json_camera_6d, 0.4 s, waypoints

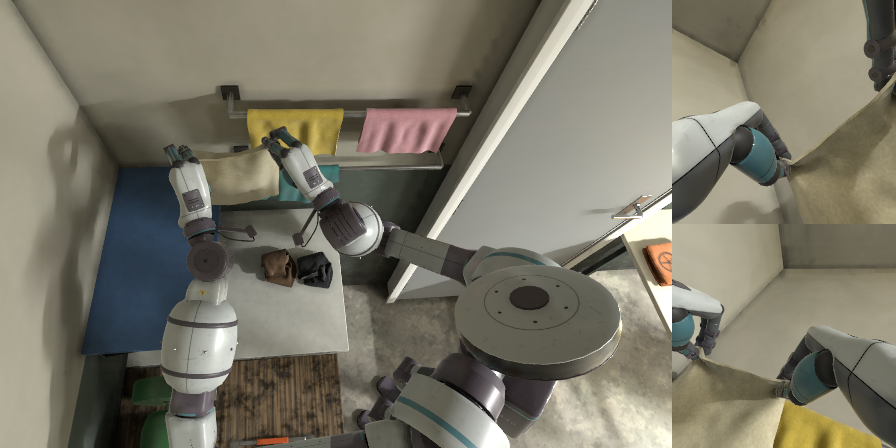R -150 -182 921, -63 -55 54, -8 -65 -76, 0, tips 20 47 154, 27 65 155, 6 62 153. L -339 -154 888, -44 -65 62, 3 68 74, 0, tips 16 -44 153, 26 -63 155, 5 -61 155. Base. Camera 2227, 8 -48 -87
{"right": {"position": [-0.150, -0.182, 0.921], "rotation": [-0.770, 0.520, -0.370, -0.075, -0.650, -0.756], "gripper": 0.000, "thumb": [0.020, 0.047, 0.154], "index": [0.027, 0.065, 0.155], "middle": [0.006, 0.062, 0.153]}, "left": {"position": [-0.339, -0.154, 0.888], "rotation": [0.897, -0.344, 0.276, 0.034, 0.677, 0.735], "gripper": 0.000, "thumb": [0.016, -0.044, 0.153], "index": [0.026, -0.063, 0.155], "middle": [0.005, -0.061, 0.155]}, "base": [0.000, 0.000, 0.000]}

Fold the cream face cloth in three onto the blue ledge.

{"right": {"position": [-0.151, -0.182, 0.921], "rotation": [-0.770, 0.520, -0.369, -0.076, -0.650, -0.756], "gripper": 0.001, "thumb": [0.025, 0.077, 0.141], "index": [0.029, 0.042, 0.146], "middle": [0.007, 0.056, 0.150]}, "left": {"position": [-0.340, -0.154, 0.889], "rotation": [0.897, -0.345, 0.275, 0.035, 0.677, 0.735], "gripper": 0.000, "thumb": [0.024, -0.073, 0.142], "index": [0.028, -0.044, 0.147], "middle": [0.006, -0.051, 0.150]}, "base": [0.000, 0.000, 0.000]}
